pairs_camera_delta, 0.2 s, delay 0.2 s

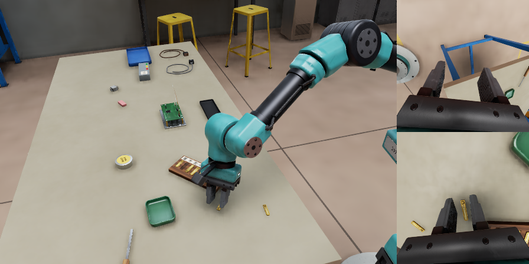R 51 178 843, -8 95 31, -90 -21 38, 26. L 308 262 500, -27 86 43, -96 -27 -7, 59. Camera 668, -5 -82 -57

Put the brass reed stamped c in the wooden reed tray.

R: position x=+1 y=+4 z=+1 rotation rx=+0.4 ry=+0.1 rz=-0.3 | L: position x=+0 y=+0 z=+0
